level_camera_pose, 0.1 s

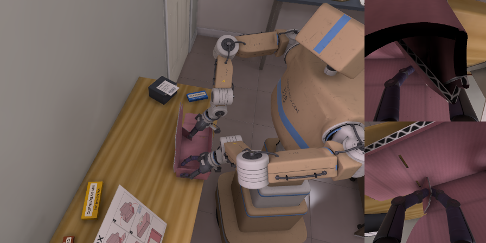R 47 1023 778, -47 88 7, -43 -15 -89, 0, tips 0 1 141, 0 12 147. L 14 1021 580, -74 67 5, -6 1 -100, 35, tips 0 20 151, 0 -31 151. Base. Camera 1067, 0 77 64, 100 -1 0
R512756445453588507457485411000t500500500i500500500 L504755395426567505494501400035t500500500i500500500 B500500500

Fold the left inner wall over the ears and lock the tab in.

R512757444455589507457485411000t500522485i500454467 L504758395427568504494499400046t500508496i500496497
